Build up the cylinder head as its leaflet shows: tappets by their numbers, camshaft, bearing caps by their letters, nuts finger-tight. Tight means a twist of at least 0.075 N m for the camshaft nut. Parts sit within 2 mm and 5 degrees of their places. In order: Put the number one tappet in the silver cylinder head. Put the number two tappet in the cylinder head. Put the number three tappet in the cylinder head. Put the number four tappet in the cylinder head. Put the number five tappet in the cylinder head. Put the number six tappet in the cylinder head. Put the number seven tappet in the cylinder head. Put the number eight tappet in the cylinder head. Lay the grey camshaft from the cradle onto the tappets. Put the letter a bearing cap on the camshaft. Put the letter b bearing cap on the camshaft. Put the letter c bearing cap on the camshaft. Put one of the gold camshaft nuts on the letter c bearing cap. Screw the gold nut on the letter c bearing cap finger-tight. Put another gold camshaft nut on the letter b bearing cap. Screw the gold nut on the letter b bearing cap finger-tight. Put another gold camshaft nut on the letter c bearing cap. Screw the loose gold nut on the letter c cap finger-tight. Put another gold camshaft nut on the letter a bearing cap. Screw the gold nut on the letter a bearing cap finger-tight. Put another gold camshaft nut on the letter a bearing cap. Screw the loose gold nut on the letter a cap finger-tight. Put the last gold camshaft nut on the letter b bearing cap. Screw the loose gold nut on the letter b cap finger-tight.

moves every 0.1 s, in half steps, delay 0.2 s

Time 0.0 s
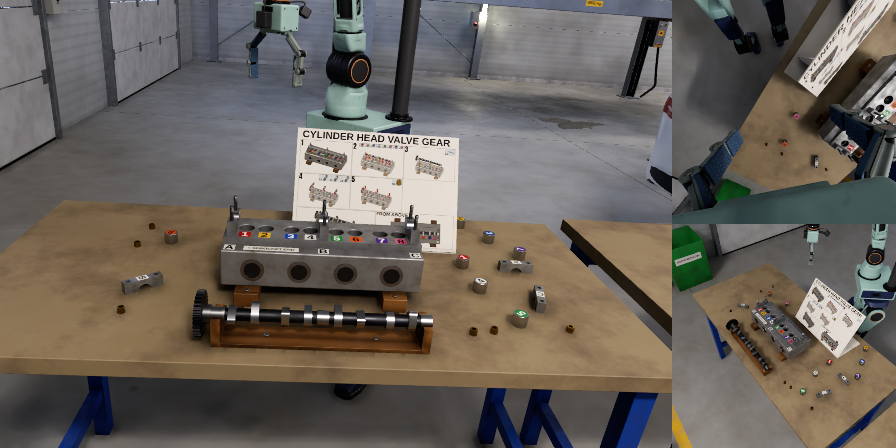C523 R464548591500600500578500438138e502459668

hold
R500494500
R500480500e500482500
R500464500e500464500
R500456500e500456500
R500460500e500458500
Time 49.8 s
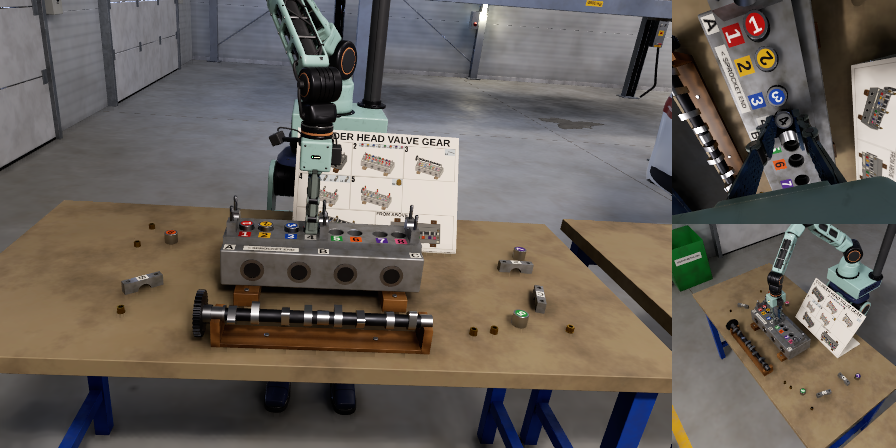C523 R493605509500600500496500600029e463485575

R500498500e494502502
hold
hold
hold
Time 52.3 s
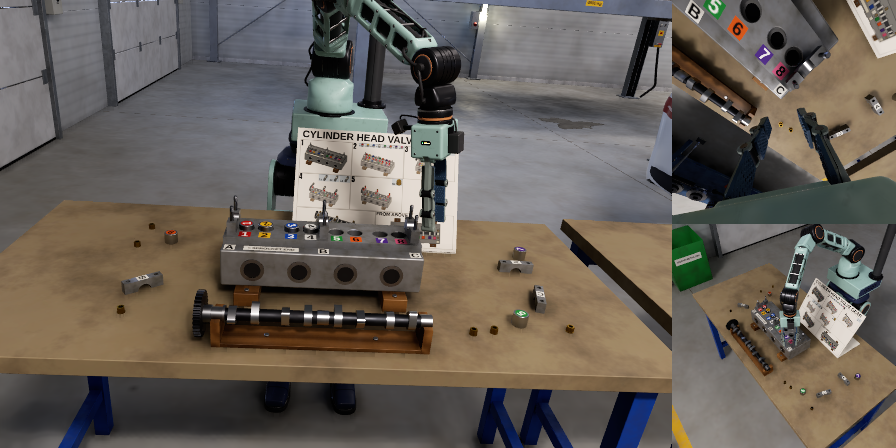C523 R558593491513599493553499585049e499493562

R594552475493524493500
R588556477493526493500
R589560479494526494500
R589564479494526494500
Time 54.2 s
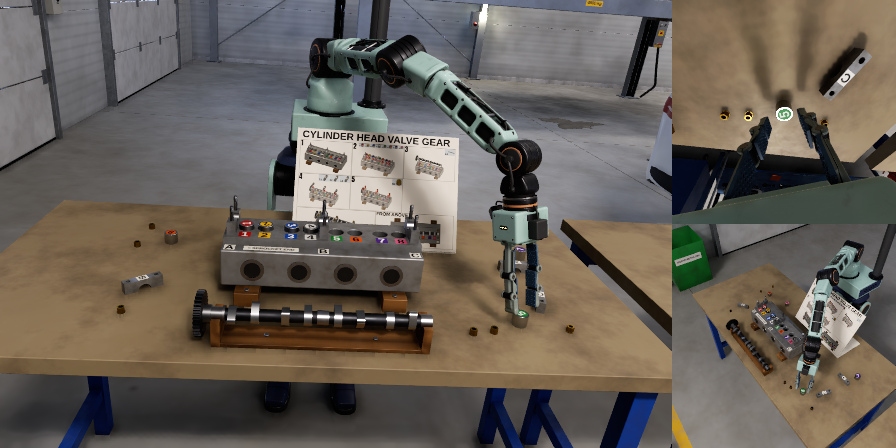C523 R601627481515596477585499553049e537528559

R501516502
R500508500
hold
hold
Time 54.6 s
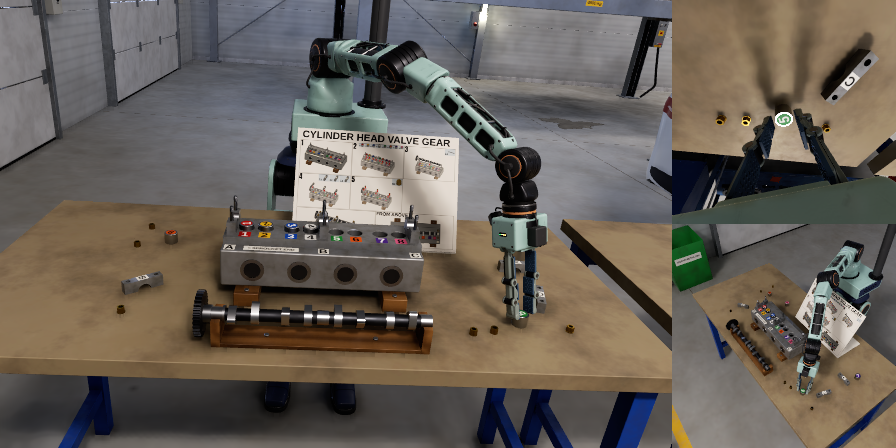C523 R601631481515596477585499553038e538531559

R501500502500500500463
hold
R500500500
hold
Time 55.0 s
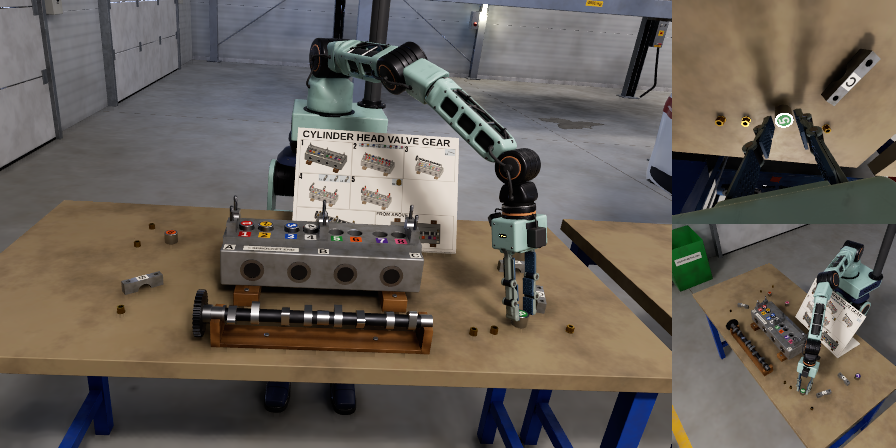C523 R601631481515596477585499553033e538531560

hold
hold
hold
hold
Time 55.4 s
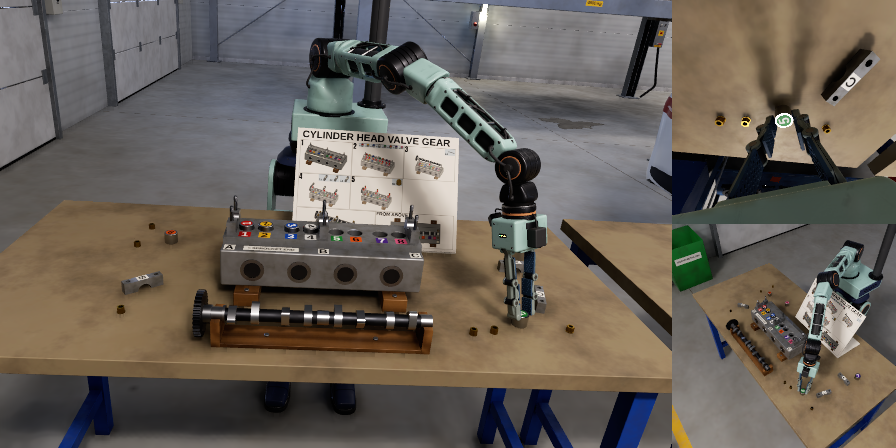C523 R601631481515596477585499553029e538531560

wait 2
R498476501500504500500
R494450502500512500500
R467424505500532500500e481420503
R439416510500552500500e472394512
R416414515500560500500e472390516
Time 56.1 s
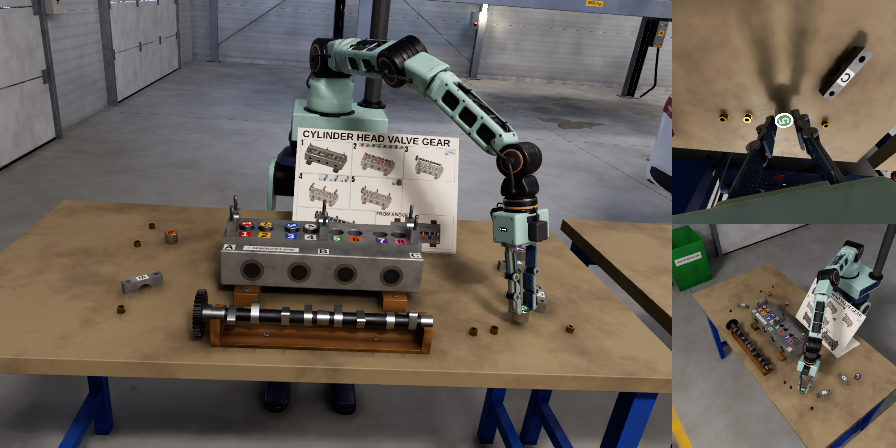C523 R600624482514596475588499547029e536521560

R408420521503564501500
R402430523503564501500
R400434524501564502500
R398436528501564502500
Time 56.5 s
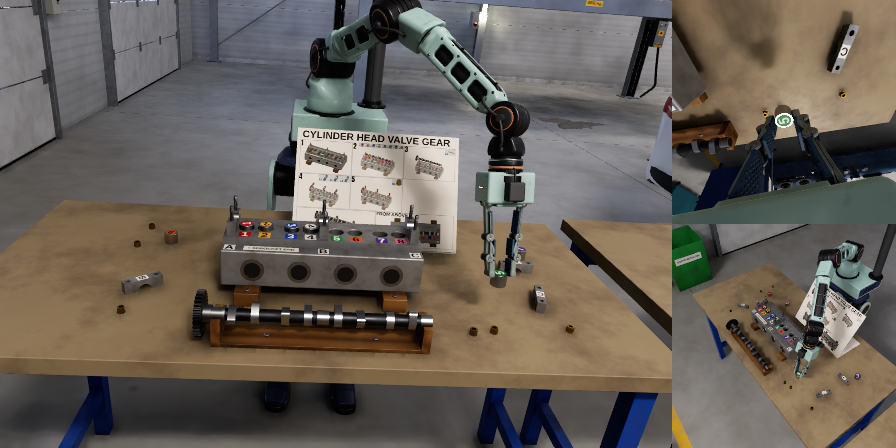C523 R582607485503596472600499504029e529497566

R398436530503564501500
R399440529503562501500
R396442532501564502500
R396446536501564502500
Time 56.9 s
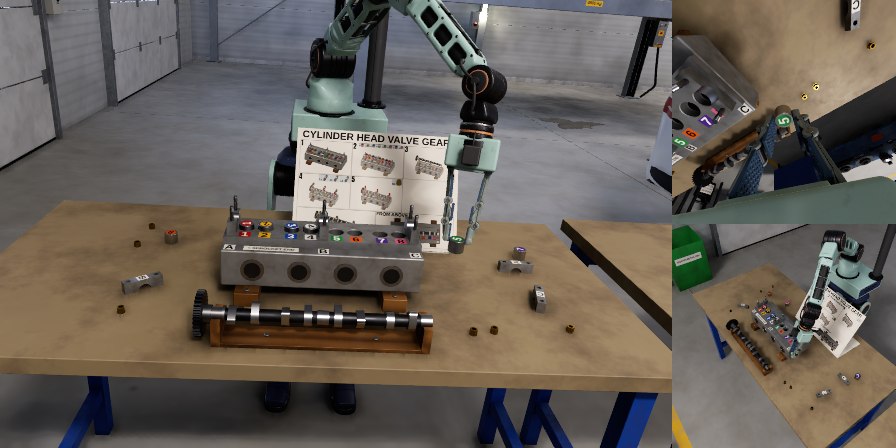C523 R557592492488596475588498453029e524482574

R395448537501564502500
R391452539503564501500
R391462542503564501500e468468524
R393482545503562501500e469476518
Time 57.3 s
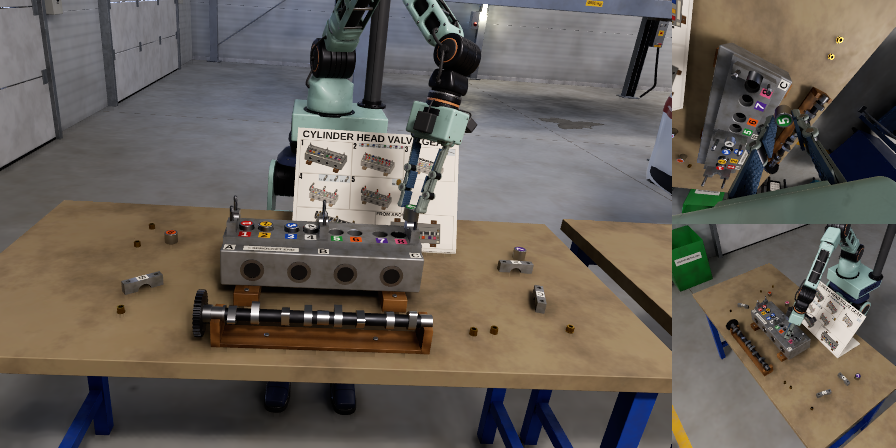C523 R537582498479596482562498421029e519471582

R396502546501562502500e475484512
R416530537501556502500
R442556525501544502500
R470578513501526502500
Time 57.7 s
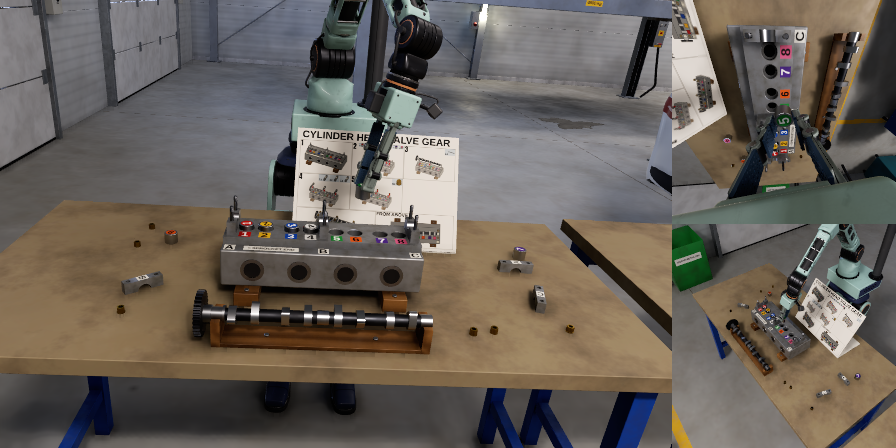C523 R515579508474596494520499402029e513468585

R493578504
R501560502
R501540502
R500518500
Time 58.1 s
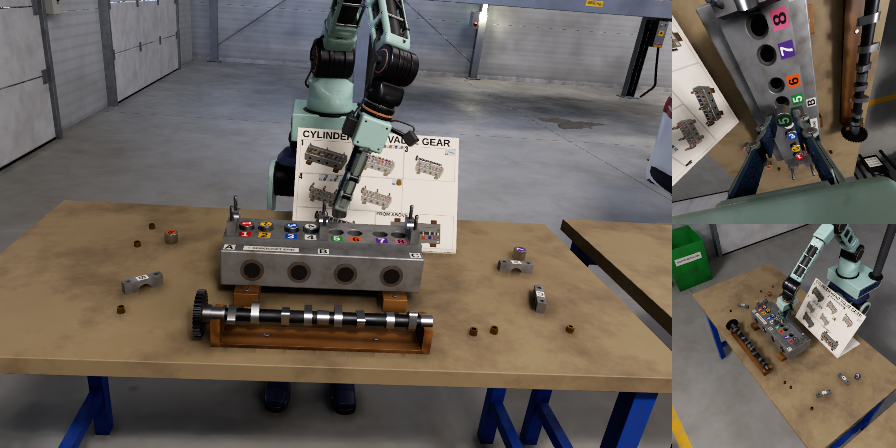C523 R509595510472596499504500400029e515474578

hold
hold
hold
R500500500
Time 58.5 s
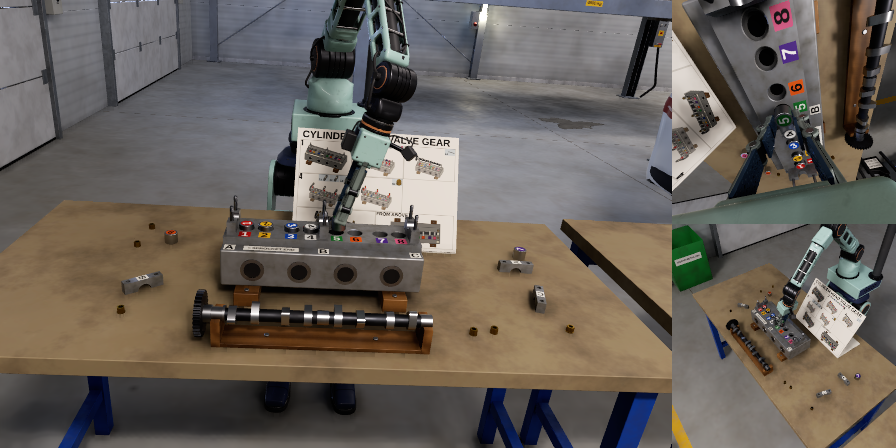C523 R509599510472596499504500400029e515475577

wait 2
R498502501
R494504499
R493506500
R496508501
R500510500
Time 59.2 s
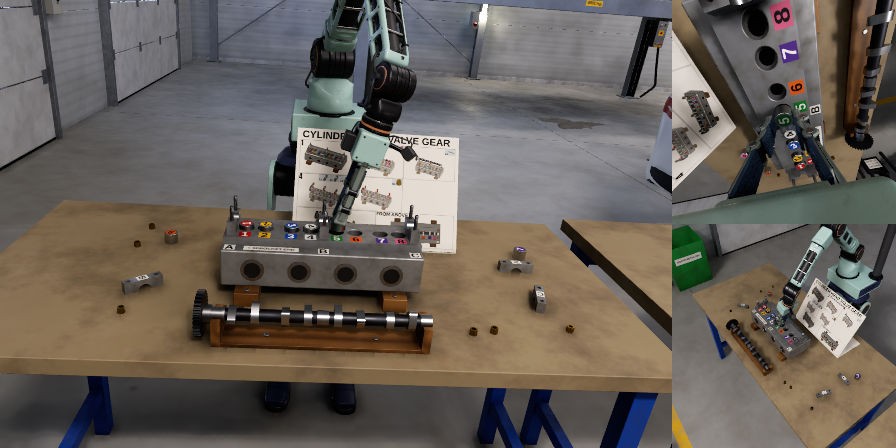C523 R508599510472596499504500400029e515475577

R500512500
R500512500
R500512500
R500510500
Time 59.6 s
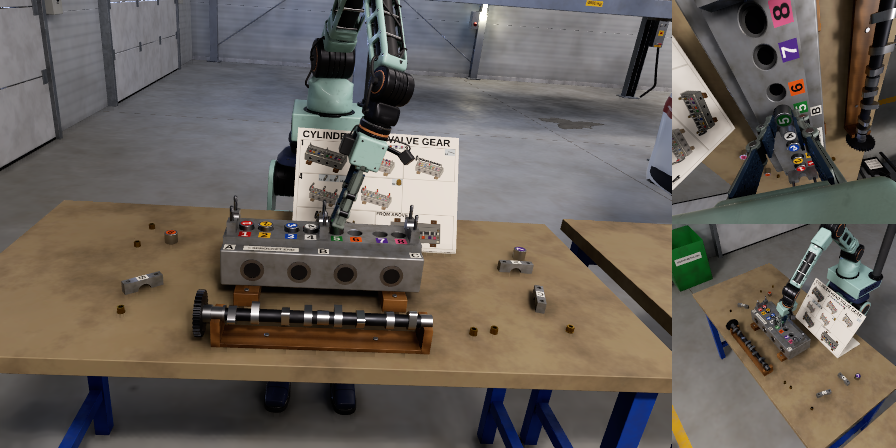C523 R508601510472596499504500400029e515476576

R500510500
R500512500
R500508500
hold
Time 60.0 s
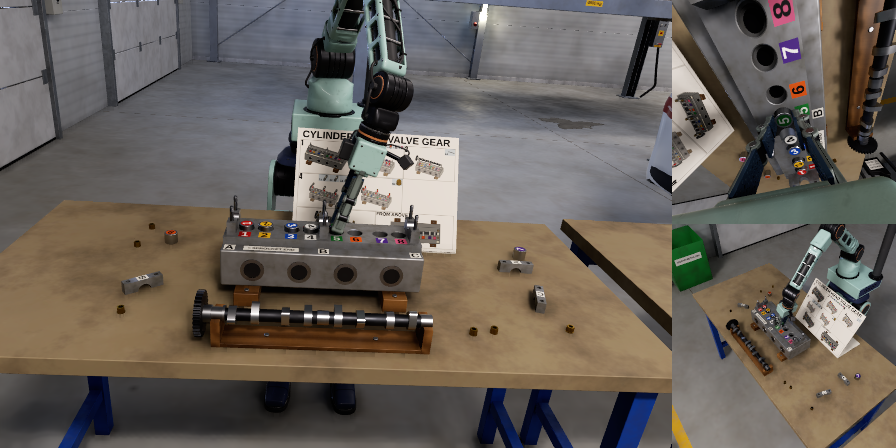C523 R508604510472596499504500400029e516478575

hold
R500500500500500500511
hold
R500498500
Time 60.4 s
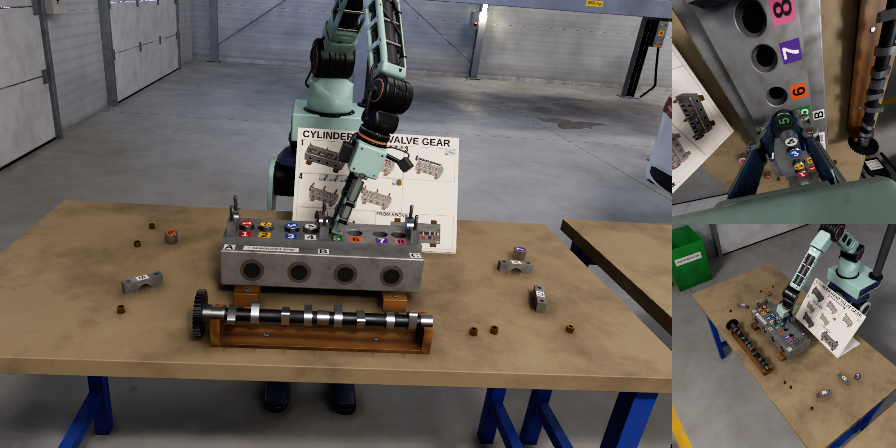C523 R508605510472596499504500400030e516478575

hold
hold
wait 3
R500476500
R500448500
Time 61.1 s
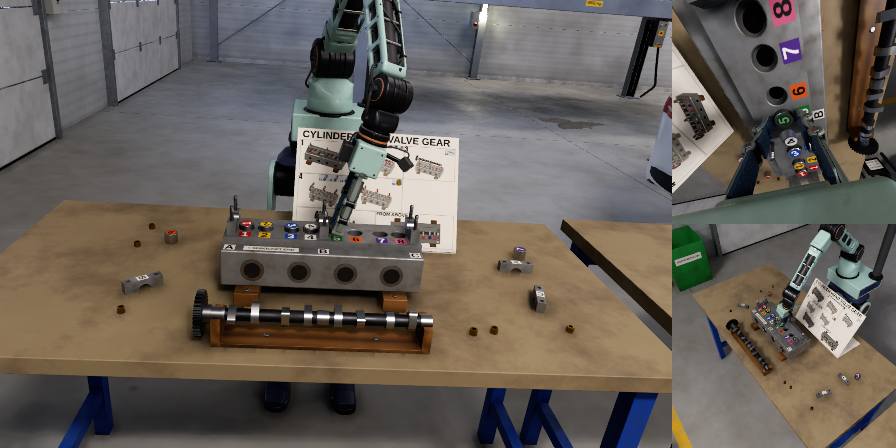C523 R508604510472596499504500400041e516478575

R498426501
R491420504502500499508
R464426515501500497500
R432444529501500494500
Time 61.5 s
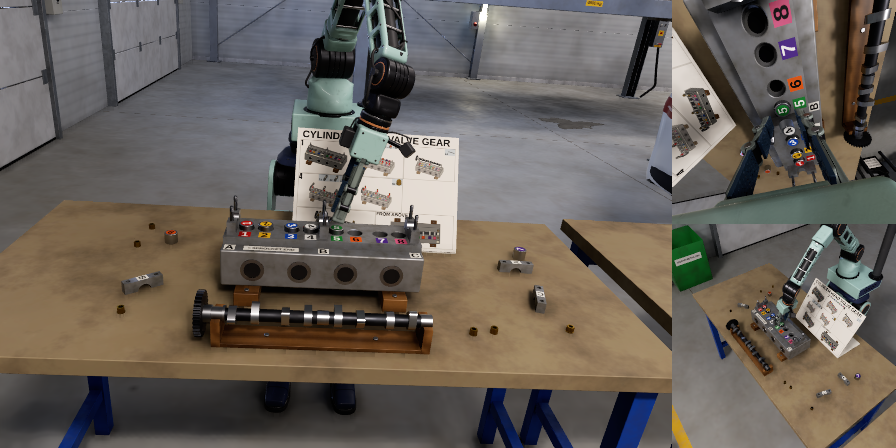C523 R508593510473596498504499400041e514471581

R409474540500500493500
R403502541502500492500e443474526
R399520544502502492500e443484516
R398530542500500493500e447492511
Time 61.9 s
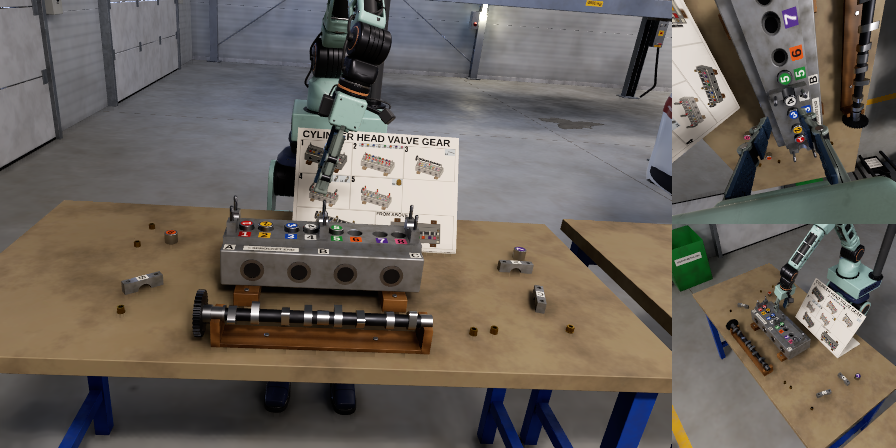C523 R490584518478597498505499400049e503463589

R403534541501500494500e450498507
R404536540501500494500e448502501
R401538540500500493500e446506498
R401538540500500493500e443510497
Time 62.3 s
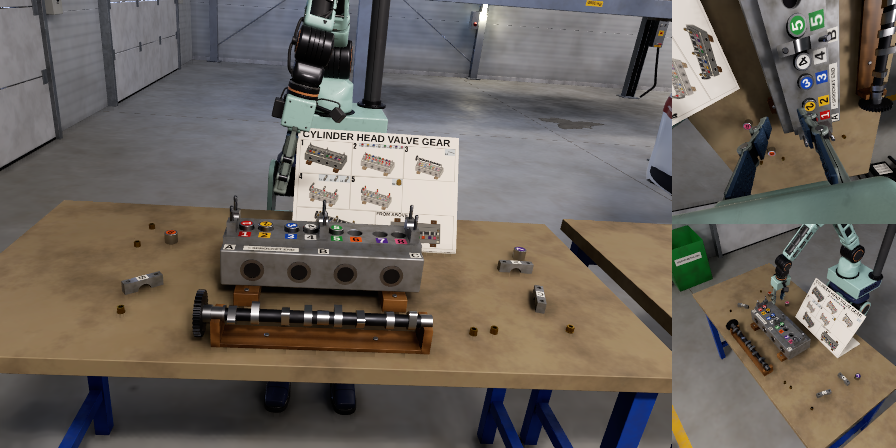C523 R471590526482598499504499400049e491462591

R400538538500500493500
R400540538500500493500
R402542537501500494500
R402542537501500494500
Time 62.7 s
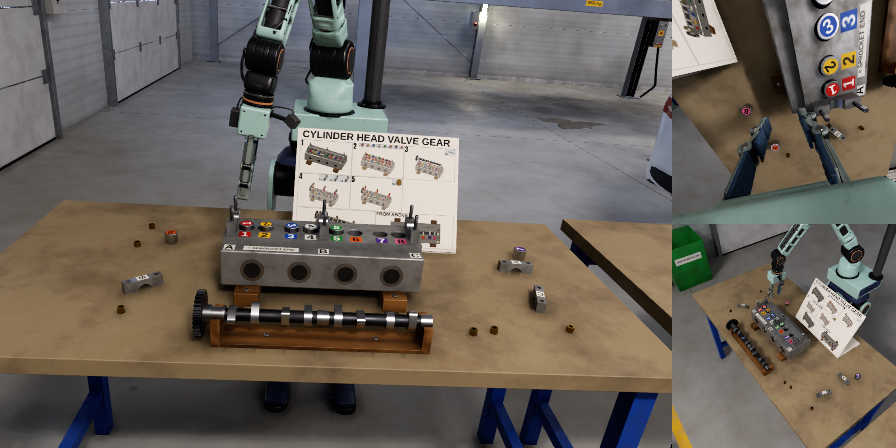C523 R450598534488599499504499400049e478465590

R401544535500502493500
R403546534500500493500
R408552531500500493500
R412556530501500494500
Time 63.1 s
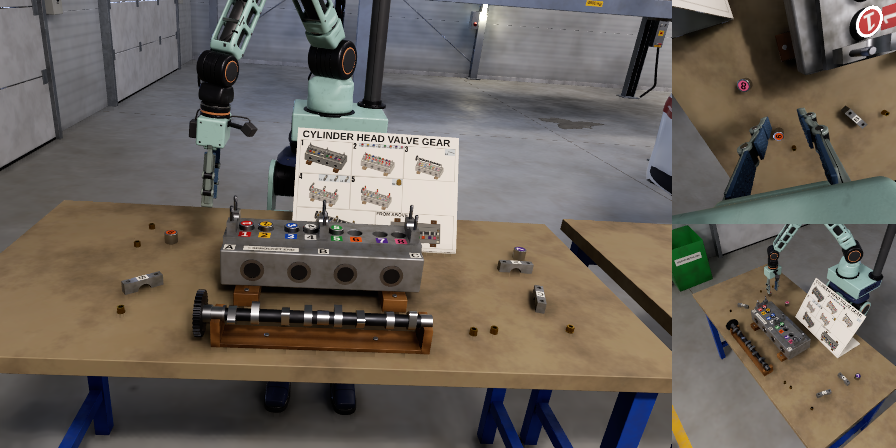C523 R428607541494600499504500400049e461472590

R424564527499500496500
R441566520499500496500
R466554511e455544501
R488538503499500498500e474528501
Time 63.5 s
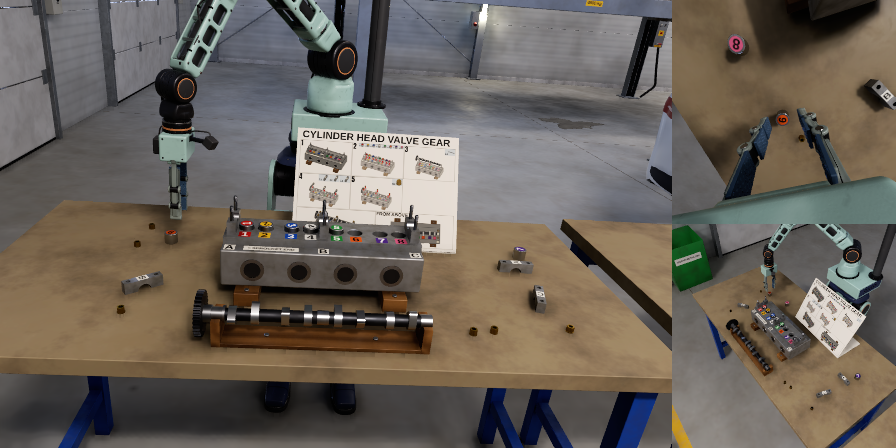C523 R410621547499600500504500400049e446484590

R498520501
hold
hold
hold
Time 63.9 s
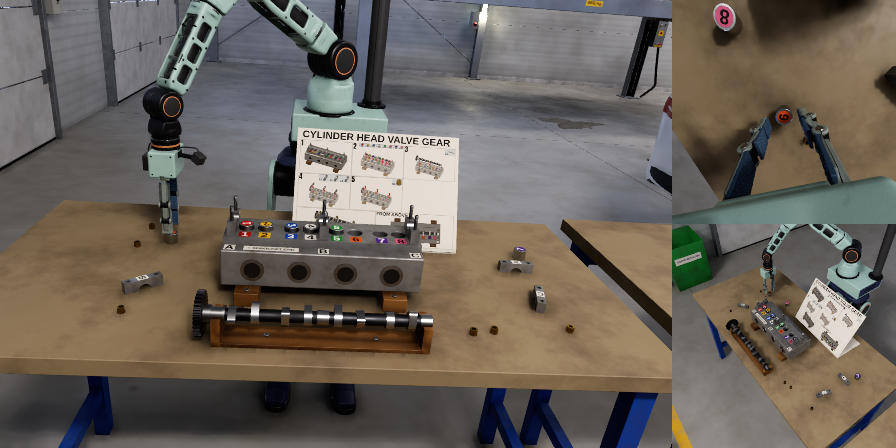C523 R407628548500600499504499400049e442488590

hold
R500510500
R500520500500500500488
R500522500
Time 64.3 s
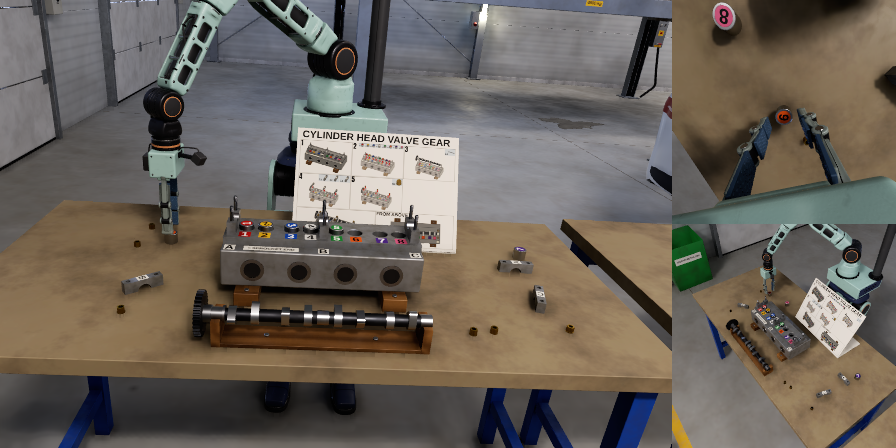C523 R407628548500600499504499400049e442489589

R500516500
R500508500
hold
hold
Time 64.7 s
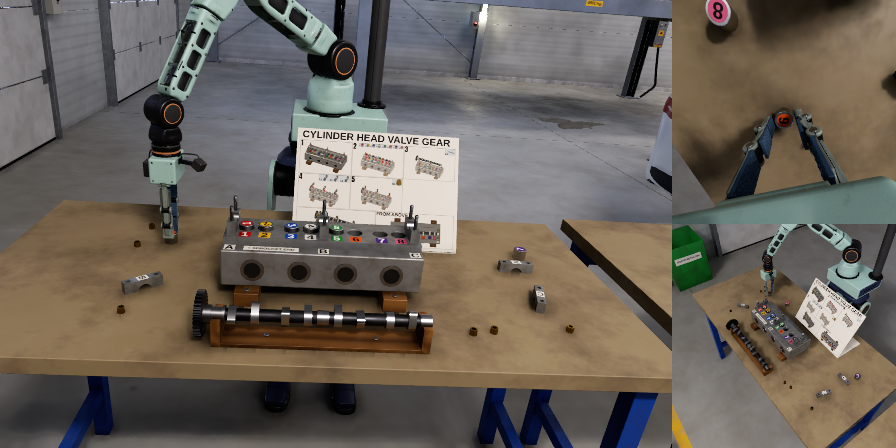C523 R407632548500600499504499400037e441491588

R500500500500500500463
hold
hold
hold
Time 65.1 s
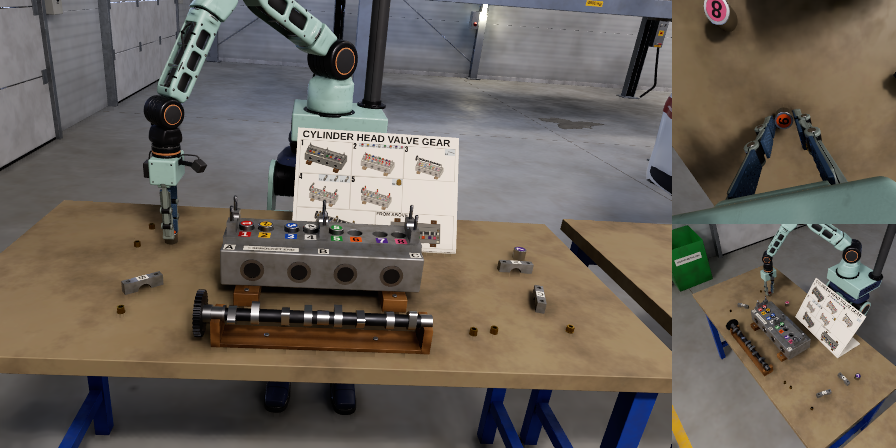C523 R407632548500600499504499400030e441491588

hold
hold
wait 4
R500478500
R506454498
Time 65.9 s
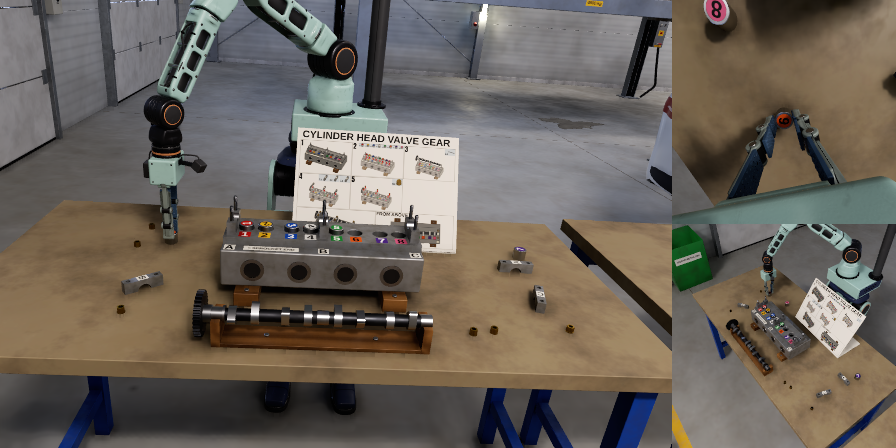C523 R407632548500600499504499400030e441491588

R527434489
R551428480
R571432474
R584442470
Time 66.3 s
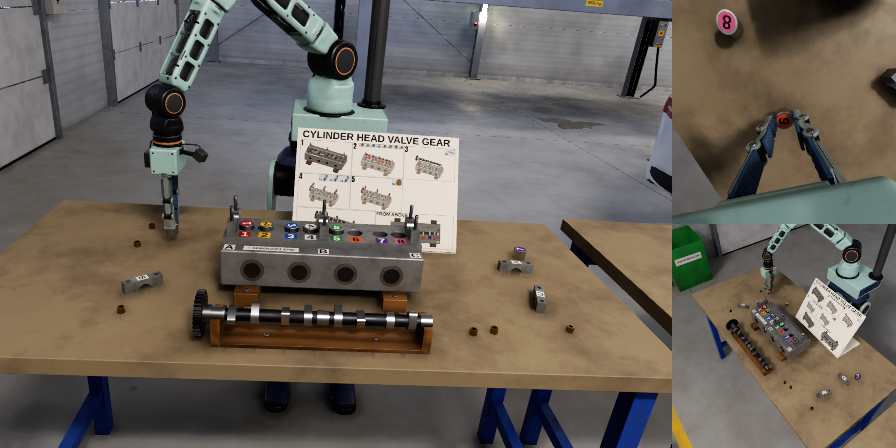C523 R411621547500600499504499400030e448482590

R588450470
R590452469e554462505
R590454469
R590456469
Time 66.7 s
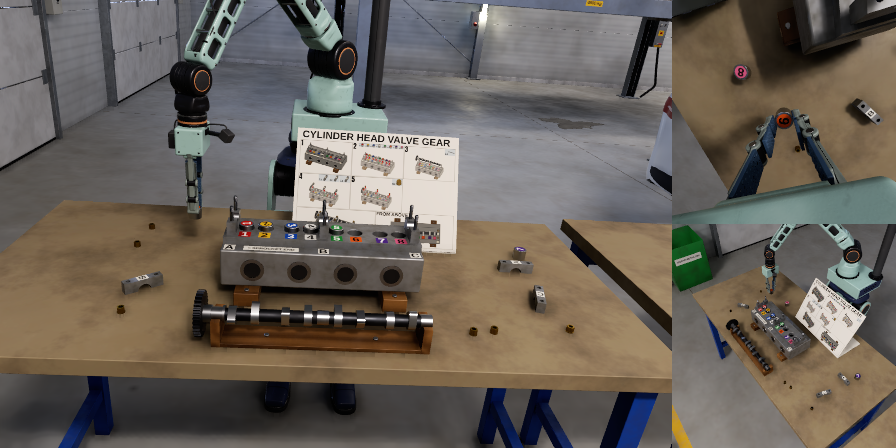C523 R431608540500600499504499400030e461472590

R591458470
R590458469
R592458469
R591460470
